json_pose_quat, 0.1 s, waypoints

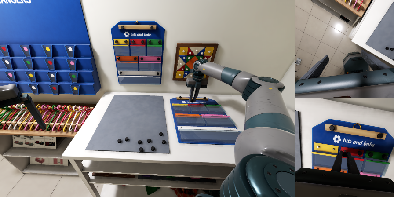R 531 -736 856, 0 0 -100, -60 -80 0, 18. L 608 156 1018, 0 0 -100, 0 -100 0, 128. Base. Head -35 33. Camera 128 -53 1343, 69 -48 -55, -57 -82 0
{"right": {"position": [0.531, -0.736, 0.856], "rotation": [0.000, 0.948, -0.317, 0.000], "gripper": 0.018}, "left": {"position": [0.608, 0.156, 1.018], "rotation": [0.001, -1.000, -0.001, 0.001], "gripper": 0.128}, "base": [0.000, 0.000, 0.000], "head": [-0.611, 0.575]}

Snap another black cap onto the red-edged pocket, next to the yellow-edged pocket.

{"right": {"position": [0.533, -0.736, 0.850], "rotation": [0.000, 0.948, -0.318, -0.001], "gripper": 0.000}, "left": {"rotation": [0.000, -1.000, -0.001, 0.000]}, "base": [0.001, 0.000, 0.000], "head": [-0.609, 0.576]}
